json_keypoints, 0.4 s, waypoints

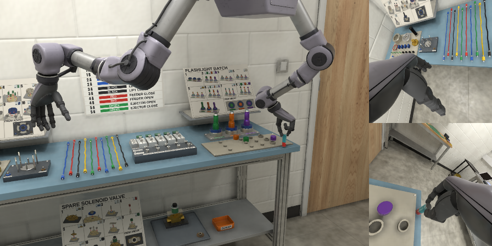R 35 -440 930, 0 0 -100, -87 -50 0, 5, tips 14 31 124, 21 59 126, 5 43 71, -11 40 63, -27 38 57. L 492 451 1140, -37 -5 -93, -93 -7 37, 96, tips 15 12 123, 26 -105 124, 5 -106 125, -16 -106 122, -40 -102 103. Base. Camera -441 945 1402, 60 -75 -28, -79 -61 -3
{"right": {"points": [35.3, -440.2, 1050.1, 45.9, -433.6, 930.1, 24.6, -446.0, 930.1], "thumb": [13.5, 31.4, 124.4], "index": [21.5, 58.8, 125.7], "middle": [5.0, 43.3, 71.0], "ring": [-11.4, 40.0, 62.9], "little": [-27.1, 37.6, 57.3]}, "left": {"points": [535.6, 456.8, 1251.8, 437.8, 446.9, 1161.8, 545.3, 455.4, 1118.9], "thumb": [15.0, 12.0, 123.1], "index": [25.9, -105.4, 124.4], "middle": [5.0, -106.2, 125.3], "ring": [-16.1, -106.3, 121.7], "little": [-39.7, -102.0, 103.2]}, "base": [0.0, 0.0, 0.000]}

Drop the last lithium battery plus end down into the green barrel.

{"right": {"points": [92.5, -433.6, 1104.7, 100.0, -426.8, 984.8, 84.6, -439.6, 984.7], "thumb": [16.3, 42.8, 121.7], "index": [20.5, 48.1, 121.9], "middle": [5.0, 43.4, 66.9], "ring": [-11.4, 40.1, 58.9], "little": [-27.1, 37.6, 54.4]}, "left": {"points": [535.6, 456.8, 1251.9, 437.9, 446.8, 1161.8, 545.3, 455.4, 1119.0]}, "base": [0.0, 0.1, 0.000]}
